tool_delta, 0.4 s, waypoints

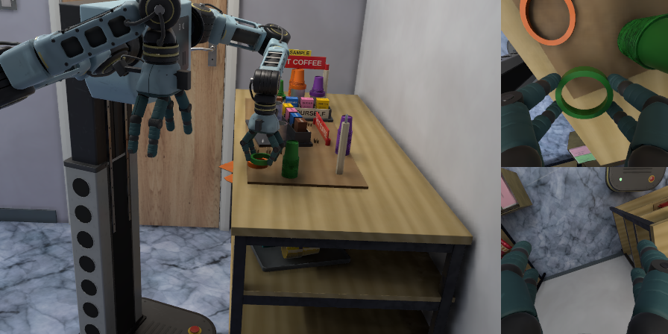R -140 311 866, 0 100 0, 35 0 94, 112, tips 19 -66 131, 19 66 131, -19 66 131, -19 -66 131. L 63 547 1389, 0 100 0, 91 0 -41, 49, tips 19 32 131, 19 -33 131, -19 -33 131, -19 33 131. Base. Camera 619, 2 39 92, 100 -6 0

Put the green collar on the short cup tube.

R500500500t500500500i500500500m500500500r500500500 L555521418502503491485t500492499i500513498m500514498r500487498 B500500500
